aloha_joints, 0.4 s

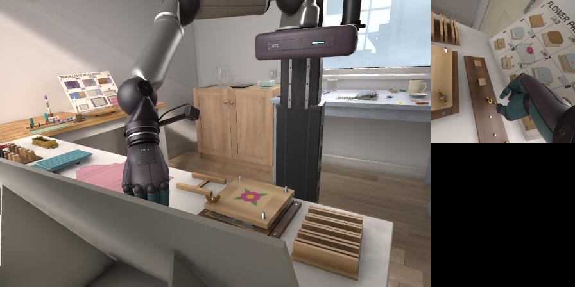R joints 46 94 52 63 -35 27 -61, 655 -99 56, 0 0 -100, 74 68 0, 5, tips 15 33 124, 15 61 125, 6 44 74, -9 40 66, -21 40 60. Torso joints 858. Base. Camera 974 199 331, -83 -46 -31, -46 88 -6
[0.806, 1.648, 0.913, 1.094, -0.608, 0.475, -1.067, 0.05, 0.015, 0.033, 0.124, 0.015, 0.061, 0.125, 0.006, 0.044, 0.074, -0.009, 0.040, 0.066, -0.021, 0.040, 0.060, 0.858, 0.000, 0.000, 0.000]

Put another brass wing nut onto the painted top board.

[0.799, 1.683, 0.922, 1.063, -0.610, 0.483, -1.098, 0.05, 0.015, 0.033, 0.124, 0.015, 0.061, 0.125, 0.006, 0.044, 0.074, -0.010, 0.040, 0.065, -0.021, 0.040, 0.059, 0.858, 0.000, 0.000, 0.000]
